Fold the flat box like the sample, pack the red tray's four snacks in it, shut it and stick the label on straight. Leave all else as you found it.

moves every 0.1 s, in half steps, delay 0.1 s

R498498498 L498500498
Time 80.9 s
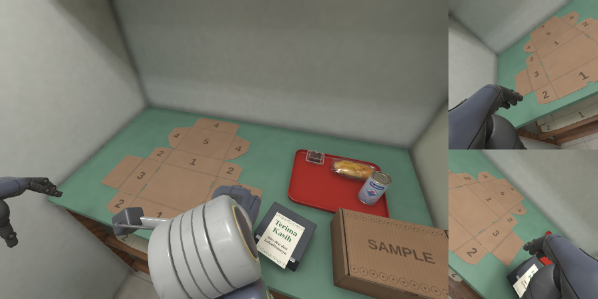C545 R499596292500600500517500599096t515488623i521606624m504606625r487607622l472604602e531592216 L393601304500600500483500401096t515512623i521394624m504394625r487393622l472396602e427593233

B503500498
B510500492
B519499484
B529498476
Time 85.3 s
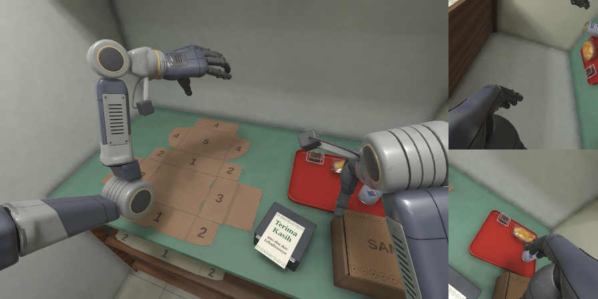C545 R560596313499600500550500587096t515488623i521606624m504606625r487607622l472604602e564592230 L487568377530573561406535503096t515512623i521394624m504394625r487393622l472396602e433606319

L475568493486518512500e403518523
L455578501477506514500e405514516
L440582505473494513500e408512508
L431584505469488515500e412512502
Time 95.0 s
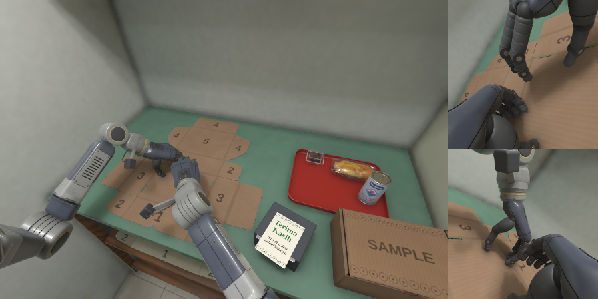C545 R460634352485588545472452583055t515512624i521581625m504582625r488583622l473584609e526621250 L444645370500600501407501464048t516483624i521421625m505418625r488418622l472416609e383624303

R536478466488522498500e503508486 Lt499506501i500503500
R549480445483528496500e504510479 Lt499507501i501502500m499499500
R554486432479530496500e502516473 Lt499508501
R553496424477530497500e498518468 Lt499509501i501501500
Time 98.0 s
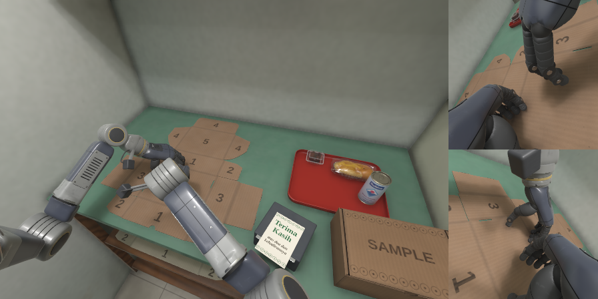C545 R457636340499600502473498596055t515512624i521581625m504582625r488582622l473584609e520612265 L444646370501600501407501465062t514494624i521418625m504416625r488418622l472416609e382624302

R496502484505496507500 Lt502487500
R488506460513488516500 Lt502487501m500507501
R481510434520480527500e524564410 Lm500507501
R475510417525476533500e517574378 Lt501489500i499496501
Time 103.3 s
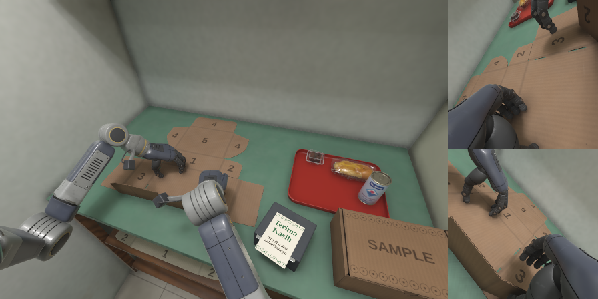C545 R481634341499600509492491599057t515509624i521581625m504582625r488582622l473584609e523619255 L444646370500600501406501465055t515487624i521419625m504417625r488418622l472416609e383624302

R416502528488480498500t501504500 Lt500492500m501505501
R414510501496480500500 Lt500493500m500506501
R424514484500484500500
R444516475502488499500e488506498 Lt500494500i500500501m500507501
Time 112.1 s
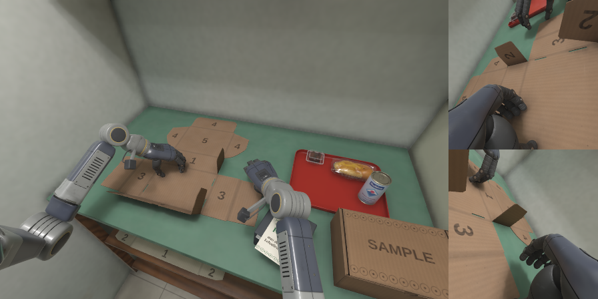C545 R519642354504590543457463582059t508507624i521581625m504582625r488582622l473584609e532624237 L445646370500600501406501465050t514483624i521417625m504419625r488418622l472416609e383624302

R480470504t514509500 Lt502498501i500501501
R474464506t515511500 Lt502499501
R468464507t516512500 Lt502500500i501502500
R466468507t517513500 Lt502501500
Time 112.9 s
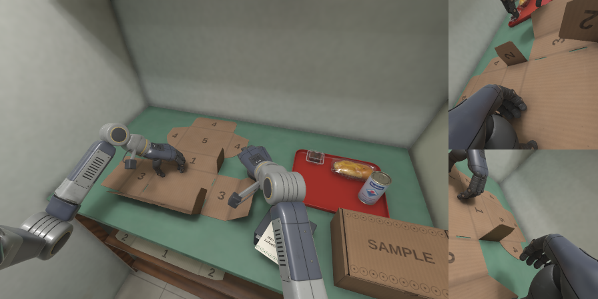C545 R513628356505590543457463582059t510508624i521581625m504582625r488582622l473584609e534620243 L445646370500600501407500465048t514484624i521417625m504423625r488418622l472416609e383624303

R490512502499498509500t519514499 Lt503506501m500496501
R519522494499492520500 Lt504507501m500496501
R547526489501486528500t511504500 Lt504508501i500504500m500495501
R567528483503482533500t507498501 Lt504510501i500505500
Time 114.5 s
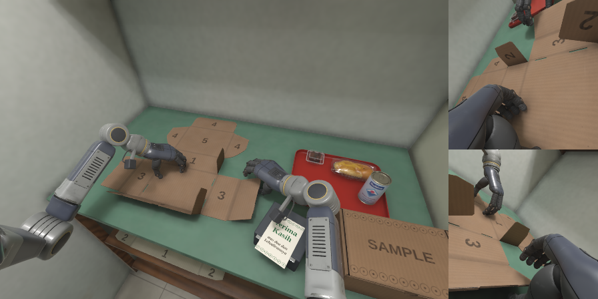C545 R516640353468587538444450566054t515512624i521581625m504582625r488582622l473584609e536619243 L445646370501600501406501465062t517493624i521418625m504415625r488418622l472416609e383624302

R466446497 Lt499499500m500503501
R461444494497500499500 Lt499498500
R446442496497500497500 Lt498497500m500504501
R430438499493500494500 Lt498496500m501505501
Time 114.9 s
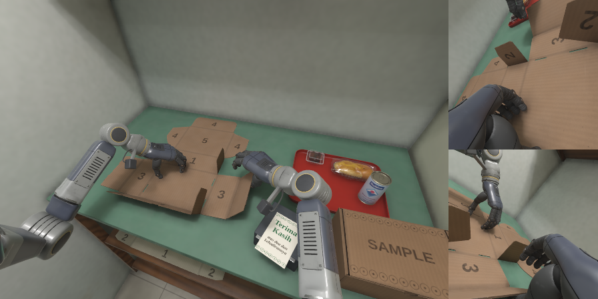C545 R508629352468587538444450566054t515512624i521581625m504582625r488582622l473584609e536619244 L445646370500600501407501465062t517493625i521418625m504415625r488418622l472416609e383624303

R415442503490500491500e510468535 Lt498495500i500506500
R403452506486500488500e505460550 Lt497494500m501506501
R397470512485500489500e492458560 Lt497493500
R395490524485500489500 Lt496492500m501507501
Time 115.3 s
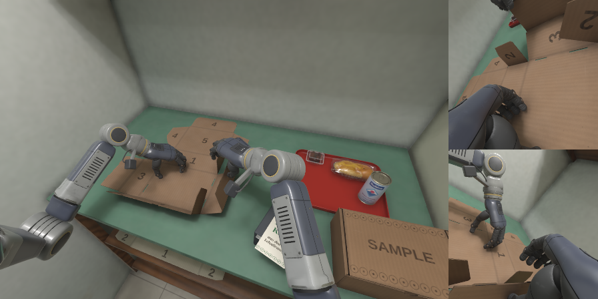C545 R488616352475592530440461570055t514511624i521581625m504582625r488582622l473584609e537610255 L445645370500600501407501464061t517493624i521418625m504415625r488418622l472416609e383624302

R406502528487500490500 Lt496491500m501508500
R424510525491500493500t502501500 Lt496490500
R449512517494500496500 Lt495489499m501509500
R477508507 Lt495489499m500508500
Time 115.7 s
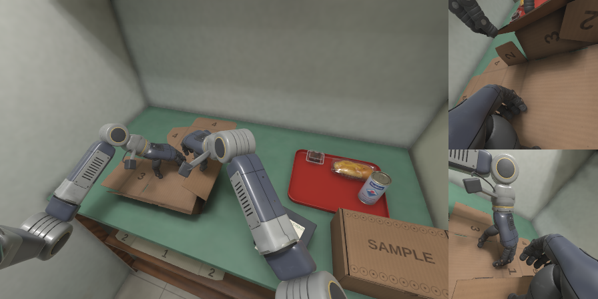C545 R471616357481596522438471573055t514512624i521581625m504582625r488582622l473584609e531604265 L444645370500600501407501464060t517492625i521419625m504417625r488418622l472416609e383624302

Lt495488499i500505500
hold
hold
R499502503
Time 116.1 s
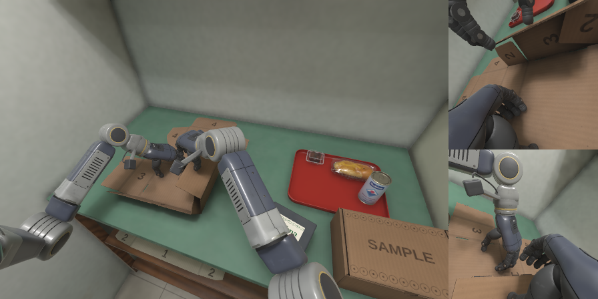C545 R468617357481596521438472573053t515513624i521581625m504582625r488582622l473584609e530604266 L444646370500600501407501464053t514487624i521419625m504419625r488418622l472416609e383624302

R501500502t501499501 Lt499494500
R516490498497502497500 Lt500495500m500504500
R536474492493502494500 Lt500497501i500504500
R546450490489502489500t500499500 Lt501498501m500503500
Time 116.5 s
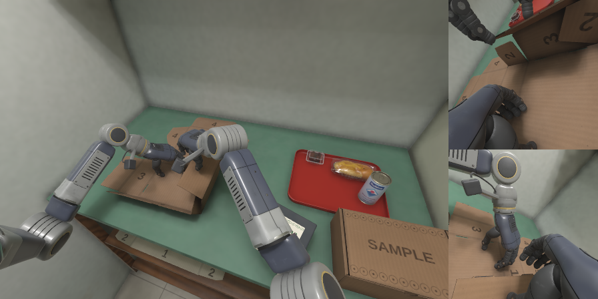C545 R471615357483597519438474574054t516512625i521581625m504582625r488582622l473584609e530603266 L444646370500600501407501464050t513484624i521419625m504420625r488418622l472416609e383624302

R543434489483504485500
R508440492480504482500 Lt502500501m500501500
R469462498477504481500t499501499e479426548 L494528496
R446506501481502484500 L492506497t503501500m500500501
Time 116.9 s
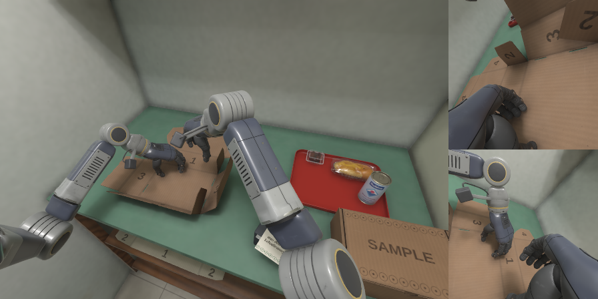C545 R475602354496600504438494578055t516512625i521581625m504582625r488582622l473584609e532588274 L444645370500600501407500464049t513484624i521419625m504421625r488418622l472416609e383624303

R445552503487500488500 L490476496498498501500t503502500m499499500
R463580500493500494500 L474440489501488497500t502503500
R482590494 L457414479505478491500t500503500i500498500m500498500
R495594493 L442418465508470488500i500496500e478512463
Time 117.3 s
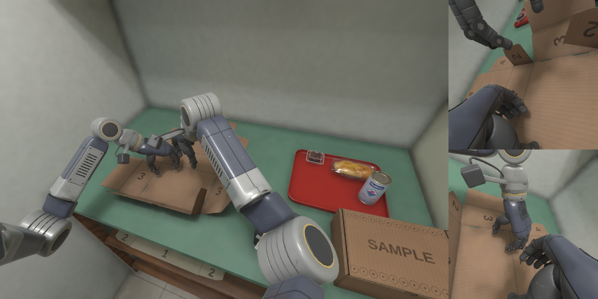C545 R467615355502600497438503579054t515512624i521581625m504582625r488582622l473584609e526589277 L440637369501600501409501459049t516486625i521422625m503420625r488418622l472416609e381623303

R498594496503500501500 L434432456509468485500e483522444
R499592498503500501500 L431454442512470482500m500499500e503538419
R499586498 L431472427514474481500e531548396
R499570498503500501500 L433480417515476483500e556546390
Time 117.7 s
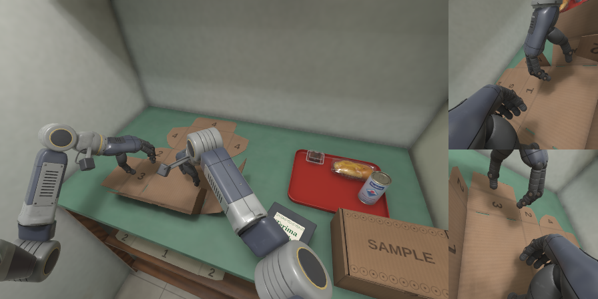C545 R466636354501600498438502578054t515512624i521581625m504582625r488582622l473584609e525599272 L426624358513599511422517440054t515487625i521419625m504419626r488418622l472416609e379629290

R499550498 L435486416515478483500
R501540497 L441510429512478487500
R501534497 L451540449507478491500
R503528497 L473568481502482495500
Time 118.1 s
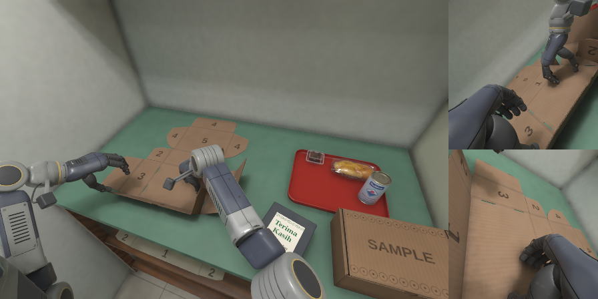C545 R466646354500600500438500579053t515512624i521580625m504581625r488582622l473584609e523605269 L412624343521595525437533429054t515488625i521419625m504418626r488418622l472416609e397638266

Rt500500501 L490584513500488500500
Ri500502501m500501501 L505554548493496505500
L517510573489504509500
Rm500502501 L539482575484510513500e386498580
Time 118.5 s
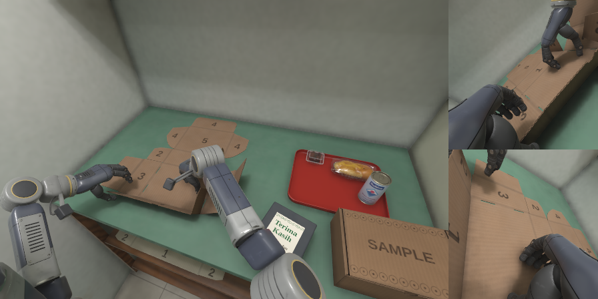C545 R466646354500600500438500578053t515512624i521580625m504581625r488582622l473584609e523605269 L410636348519595524442530424054t515488625i521419625m504418626r488418622l472416609e411638259

L564474560481516517500e399484602
Ri500504500 L585478534483518516500e430480594
Ri500505500 L593490505486518514500
L586502473492518508500
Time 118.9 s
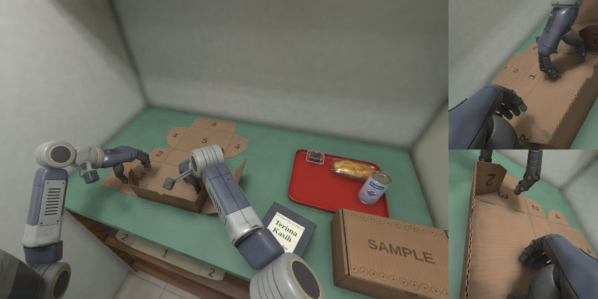C545 R466646355500600500438500578054t515511624i521579625m504580625r488582622l473584609e523605269 L425632358509599509431513429056t514489624i521419625m504418626r488418622l472416609e389635279

Ri500506500m499503500 L573512451499516503500
Rt500501501m499503501 L550520443500514500500
Rm499503501 L529520449500510500500t501499500
Ri500505501 L512512471
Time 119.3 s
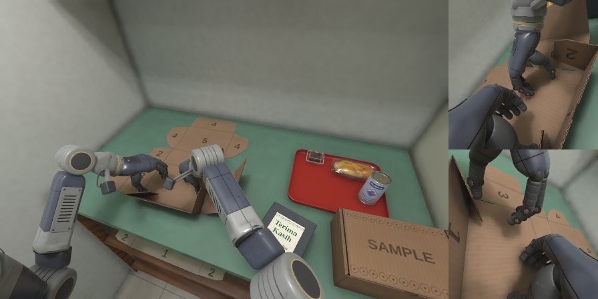C545 R466646354500600500438500578055t515512625i521583625m504582625r488582622l473584609e523605270 L438635347507600506422510438054t514488624i521419625m504418626r488418622l472416609e392636277

Rt500501500 L502504490t502499500
Rt500502499i500499500m500500501 L500502500t502500500
Rt500508499i500496500m500498500
Rt501514498i500492499m500496499
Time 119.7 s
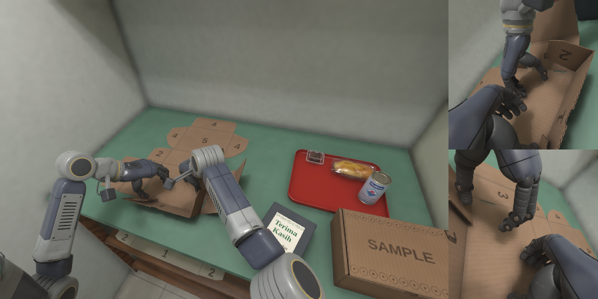C545 R466646355500600500438500578056t515512624i521583626m504581625r488582622l473584609e523605270 L439636345507600506422510438054t515487624i521419625m504418626r488418622l472416609e395637273

L500500500
Rt500512500i500493500m500498500 L500502500
Rt500509500i500494500m500501501 Lt500501500
Rt500506500i500495500
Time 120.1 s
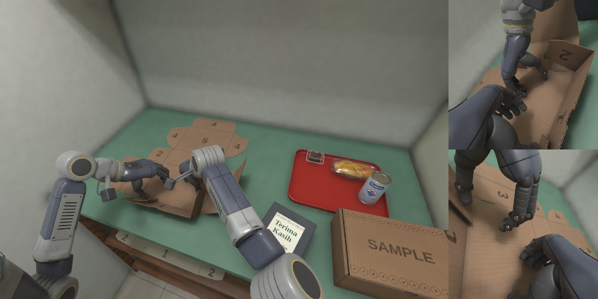C545 R466646354500600500438500579054t515512624i521583625m504578625r488582622l473584609e523605269 L439636345507600506422510438054t516487624i521419625m504418626r488418622l472416609e395637273

Rt500505500m500502500 L501502502
Rt500504500i500496500
R502528495t500503500i500497500 Lt500502500
Rm500502500 L496498512
Rt500503500 L487496538
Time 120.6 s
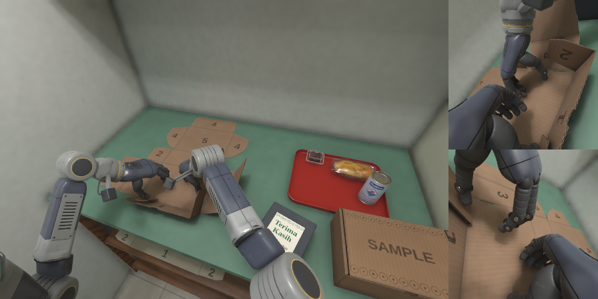C545 R466646355500600500438500579055t515511624i521583625m504580625r488582622l473584609e523605270 L439637345507600506422510438054t515488624i521419625m504418626r488418622l472416609e395637273

Ri500498500 L476494562t499500500
Rt500502500 L468490580
L460486586506502493500
Rt500504501 L447480582514504481500e467480531
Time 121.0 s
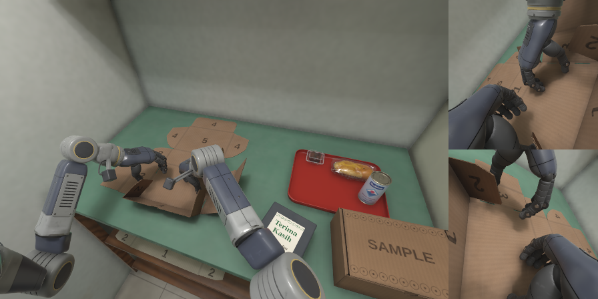C545 R466646355500600500438500579056t515511624i521582625m504580625r488582622l473584609e523605270 L434635360508599506422510439055t515488624i521419625m504418626r488418622l472416609e388634285

L440480579520504475500e472486516
Rt500505500i499498500 L443486582522502474500e479486517
Rt500506500i499497500 L454496588520502475500
Rm500500501 L465504594517502478500
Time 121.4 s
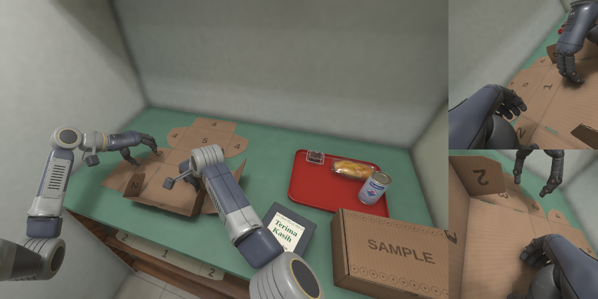C545 R466646355500600500438500579055t515511624i521582625m504581625r488582622l473584609e523604270 L422631379527594519424533444055t515488624i521419625m504418626r488418622l472416609e382630291

L478514593516502487500
L488524585518504501500
Rt500506500 L498532568519502514500
Rt500505500 L510536541519500525500
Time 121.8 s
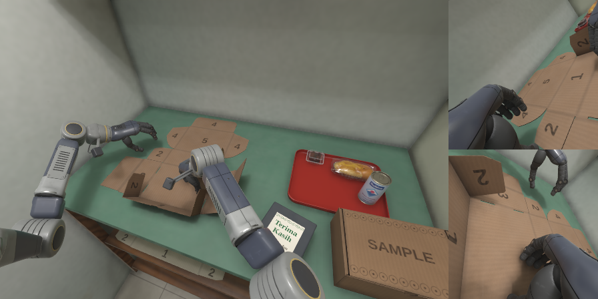C545 R466646355500600500438500578055t515511624i521582625m504580625r488582622l473584609e523605270 L418634400533590530425544451055t515488624i521419625m504418626r488418622l472416609e380624301

Rt500504500i500498500 L518540518513500525500
L517540504506500515500
L514534497
Ri500499500 L518516492
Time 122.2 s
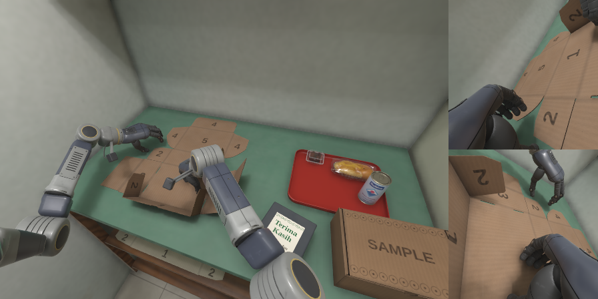C545 R466646355500600500438500579055t515511624i521582625m504580625r488582622l473584609e523605269 L420643404521591537419537454054t514488624i521419625m504418626r488418622l472416609e382624302

L525512492t502500500
Rt500503500 L527510493
L523510493t506501501
Lt507501501
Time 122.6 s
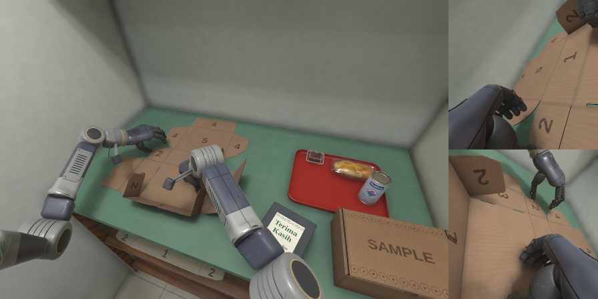C545 R466646355500600500438500579056t515511624i521582625m504580625r488582622l473584609e523605270 L424643403520591538419537454054t511487624i521419625m504418626r488418622l472416609e383625301

L509506496t508501501
L507498497t510500501
L509488496
L510476494t511498501e491496504
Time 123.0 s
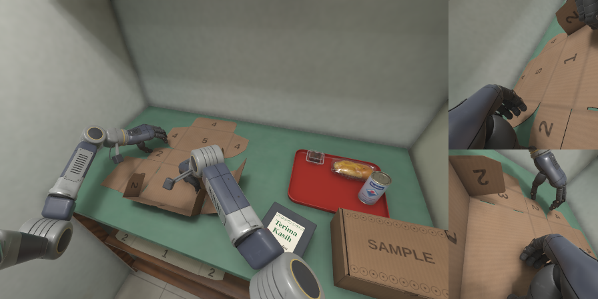C545 R466646355500600500438500579056t515510624i521582625m504580625r488582622l473584609e523605269 L424642403520591537419537454058t512491624i521419625m504418626r488418622l472416609e384625301

Rm500502501 L514468492498500496500t510495500
L518464492497500493500t508494500
Rt500503501 L517462495494498492500t497499500
L518464497494496490500t494500500
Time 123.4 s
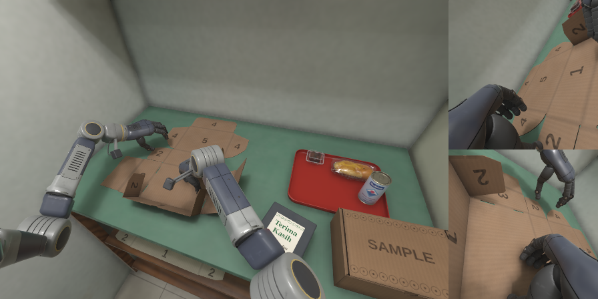C545 R466646355500600500438500579056t515511624i521582625m504580625r488582622l473584609e523605269 L428635402523590536420539454054t521487625i521419625m504418626r488418622l472416609e383624302

L520468496493496488500
Rt500504500i500498500 L524474495493496488500
Rm500501500 L529478492493496488500
L536484492493496488500
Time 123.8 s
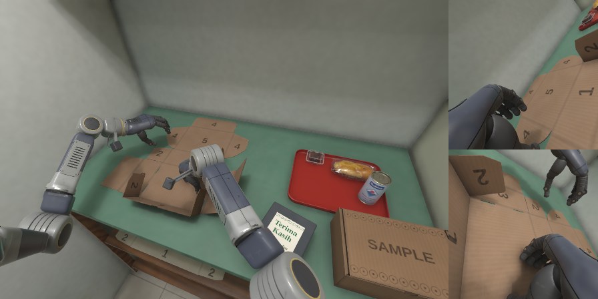C545 R466646355500600500438500579055t515511624i521582625m504580625r488582622l473584609e523605270 L432629400530590532425543449054t516488625i521419625m504418626r488418622l472416609e383623304

L539490490493498488500
L539496490492498490500
Rt500505501m500500501 L537502491492498492500
L534510493493498494500
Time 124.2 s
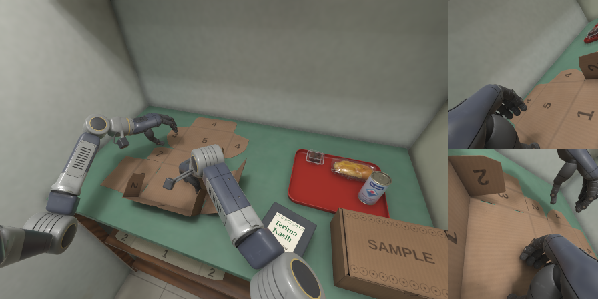C545 R466646355500600500438500579056t515511624i521582625m504581624r488582622l473584609e523605270 L441627398537589527430545445054t516488625i521419625m504418626r488418622l472416609e386624304

L532518493494500496500
Rt500505500 L532526493492500497500
L531530491492500497500
L527532493493498499500
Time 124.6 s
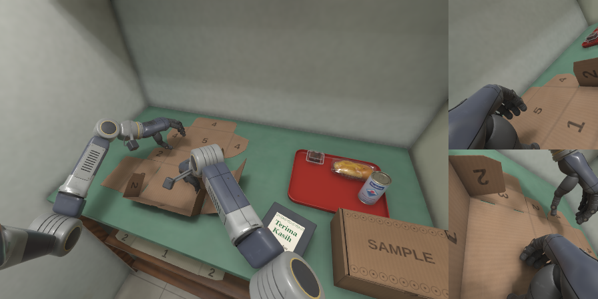C545 R466646355500600500438500579055t515511624i521582625m504580625r488582622l473584609e523604270 L448631396539589522432544442054t516488625i521419625m504418626r488418622l472416609e388625304

Rt500504500 L523536497493498499500
L518544497492500497500
Rt500503500 L514540498492500497500
Rm500501500
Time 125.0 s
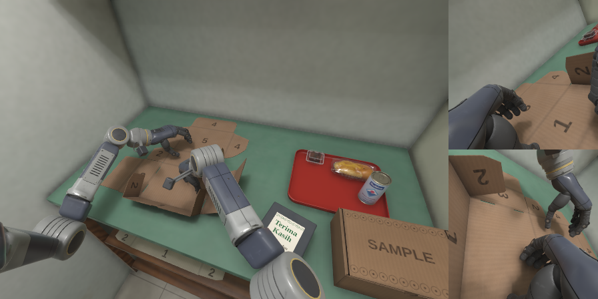C545 R466646355500600500438500579055t515511624i521582625m504580625r488582622l473584609e523605270 L453640395541590517433542439054t516488625i521419625m504418626r488418622l472416609e391627302

L500504500
Ri500499501
hold
L490492502504500500500
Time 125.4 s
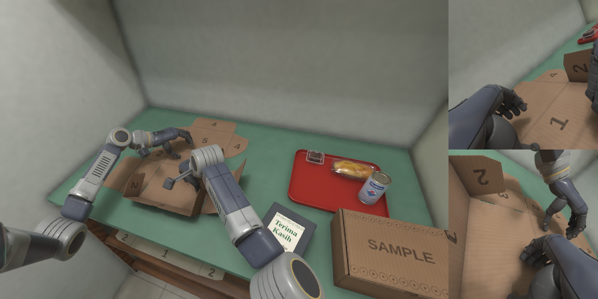C545 R466646355500600500438500579055t515511624i521582625m504581625r488582622l473584609e523605270 L453641395541590516433542438054t516488625i521419625m504418626r488418622l472416609e391627302

Rt500504500 L466482507512498504500
L443474513516498508500e477498492
Rt500505500 L423474517521500513500e471494497
L411484521521504519500
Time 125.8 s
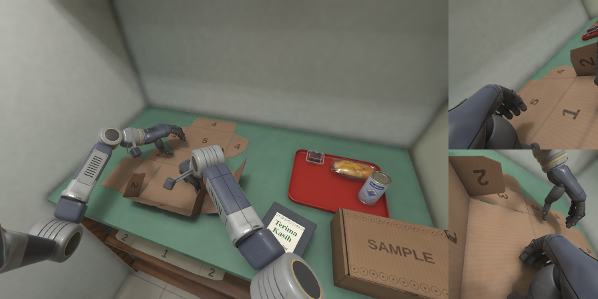C545 R466646355500600500438499579055t515511624i521582625m504581625r488582622l473584609e523605269 L444637398537589525432545442054t516488625i521419625m504418626r488418622l472416609e389627301

Rt500504500 L410500524518508523500
L419512523514510523500
L430516520510510520500
L451522514506506515500
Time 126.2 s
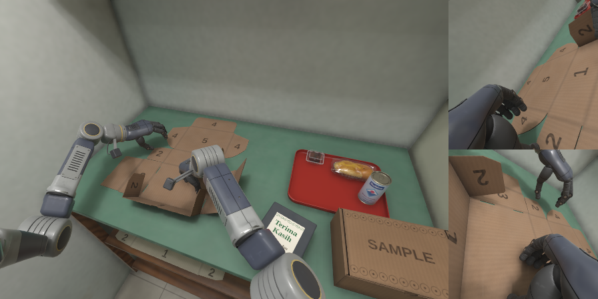C545 R466646355499600500438499579056t515511624i521581625m504581625r488582622l473584609e523605269 L424637403525590535422540452054t516488625i521419625m504418626r488418622l472416609e383624302

L483532505
L502532499501500502500
L506518498
Lt500501500
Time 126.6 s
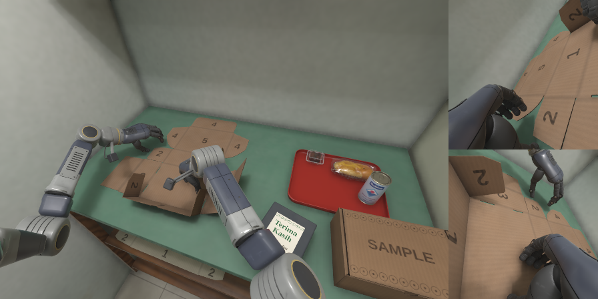C545 R466646355499600501438499579055t515511624i521582625m504581625r488582622l473584609e523605269 L420642404521590537419537454053t515487625i521419625m504418626r488418622l472416609e382624302

hold
hold
Rt500503501 L513506499t500502500
L522506495t501503500
L527506493
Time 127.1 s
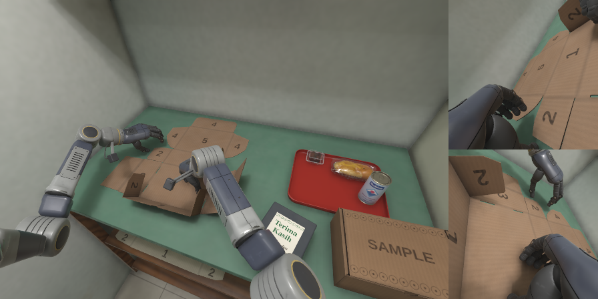C545 R466646355499600501438499579055t515511624i521582625m504581625r488582622l473584609e523605269 L421643404520591537419537454054t514488624i521419625m504418626r488418622l472416609e382624302

Rt500505500i500498500 L527504491
L519504494t504501500
Rt500506500m500499500 Lt505500500
L507498497t507499500
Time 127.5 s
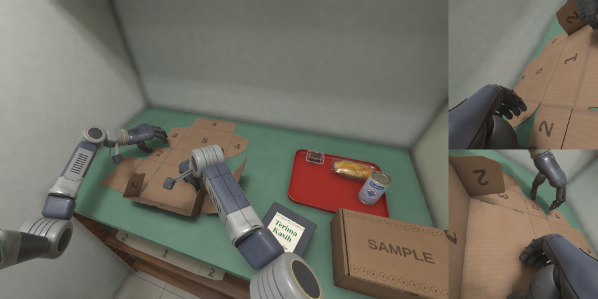C545 R466646355500600500438500579055t515511624i521581625m504581625r488582622l473584609e523605270 L425643403520591537419537454057t511491624i521419625m504418626r488418622l472416609e384625302

L507490495t507498500
Rt500505500 L507482497t508497500
Ri500499500m500501500 L509478496t509496501
Rt500504500 L513474495t509495501
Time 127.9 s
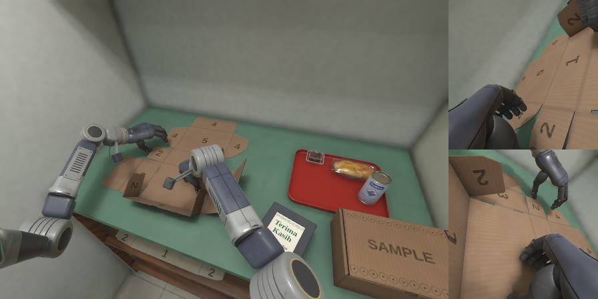C545 R466646355500600500438500579055t515510624i521581625m504580625r488582622l473584609e523605269 L425641403520590537419537455058t511491624i521419625m504418626r488418622l472416609e383625302

L513474495t510495501e492494506
L510484494t511494500
L508496494t511493500
hold
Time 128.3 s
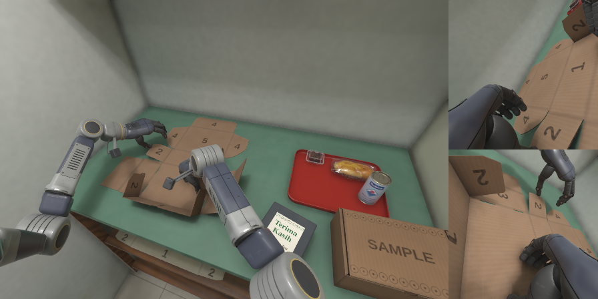C545 R466646355500600500438500579056t515510624i521581625m504581625r488582622l473584609e523605270 L426636403520590538419537455057t513490624i521419625m504418626r488418622l472416609e382624303

Lt511494500
L511498495497500497500
L521480493494498490500t512493500
L531462491491496482500
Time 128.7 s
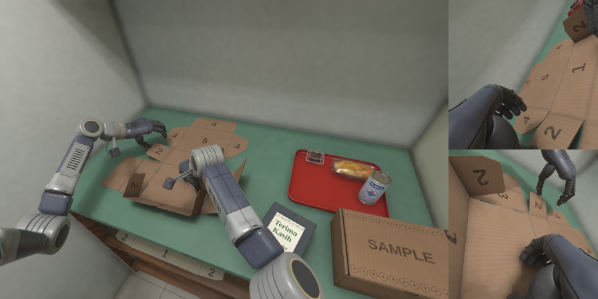C545 R466646355500600500438500579056t515510624i521581625m504581625r488582622l473584609e523605269 L426633403522590536420538454056t513490624i521419625m504418626r488418622l472416609e382623304

L539464488489496483500
L541476490489496485500t513492500
Rt500505500 L545486488489496485500
L549494488489496485500
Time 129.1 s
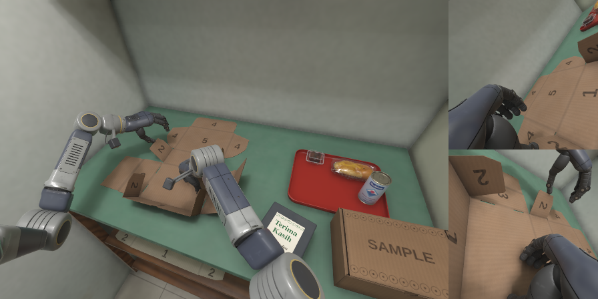C545 R466646355500600500438500579056t515511624i521582625m504581625r488582622l473584609e523605269 L432626401530590532425543449051t516485624i521419625m504418626r488418622l472416609e383622305

Rm500499500 L549506488490496487500t508499500
L544508491491496489500t502504500
L537506491494498492500t500504500
L535512490493500494500t498505500
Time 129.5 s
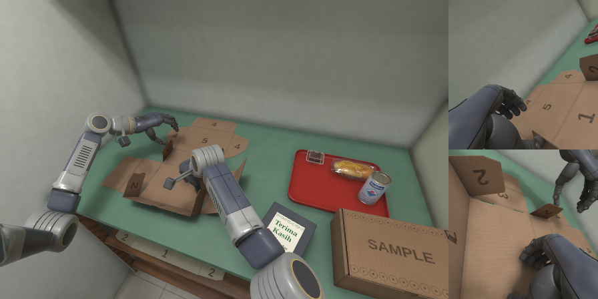C545 R466646355500600500438500579055t515511624i521582625m504581625r488582622l473584609e523605269 L442626399536589526430545444050t525483624i521419625m504418626r488418622l472416609e386624305

L533520491491498495500t496504500
L534528493492498497500t495504500
L530534494492500497500t493503500
Rt500504500 L524536496492500497500t494502500
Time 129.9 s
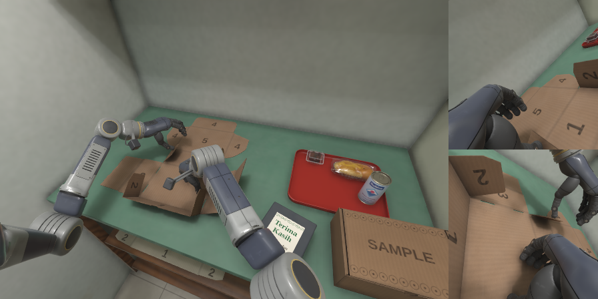C545 R466646355500600500438500579055t515511624i521582625m504581625r488582622l473584609e523605269 L449631396539590521432544441054t520488624i521419625m504418626r488418622l472416609e389625304

L518540497492500497500t495501500
L516544498492500497500t497501500
Rm500500501 L510528498t498500500
Rt500503501 L504510498
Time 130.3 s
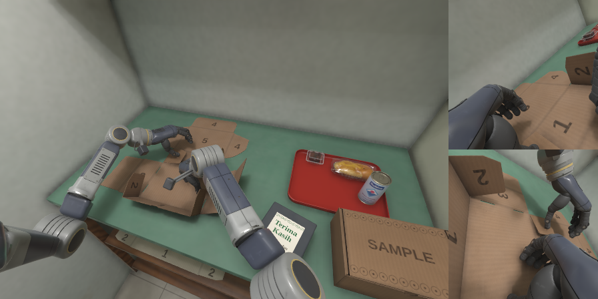C545 R466646355500600500438500579055t515511624i521582625m504581625r488582622l473584609e523605269 L453640396541590516433542439055t514489624i521419625m504418626r488418622l472416609e391626303

L500504500
Ri500499500
L498500501500502500500t500496500i500504500m500505500r500504500l500505500
L487482501506512504500t501495500i500505500r500505500l500506500
